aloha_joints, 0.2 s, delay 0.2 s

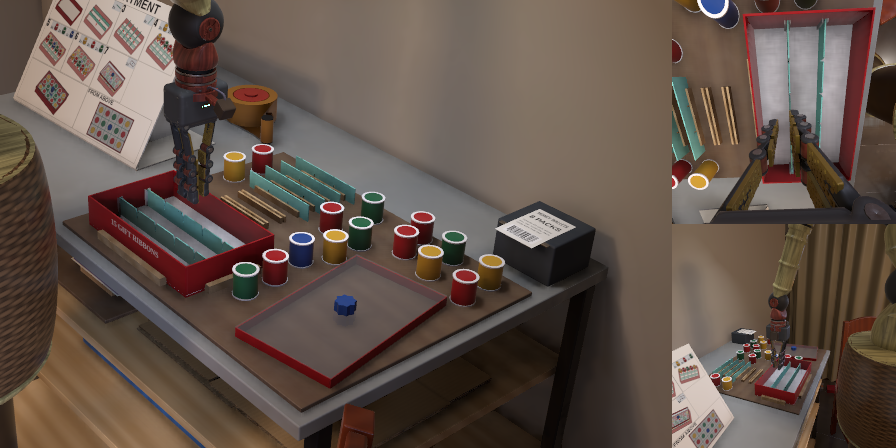R joints 12 16 42 105 0 17 -95, 455 -91 99, 0 0 -100, -99 14 0, 16. Torso joints 331. Base. Camera -626 -1236 913, 69 54 -49, 64 -76 7
[0.214, 0.277, 0.732, 1.837, 0.004, 0.294, -1.653, 0.12, 0.331, 0.000, 0.000, 0.000]

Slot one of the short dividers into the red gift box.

[0.194, 0.455, 0.640, 1.593, 0.006, 0.450, -1.633, 0.12, 0.331, 0.000, 0.000, 0.000]
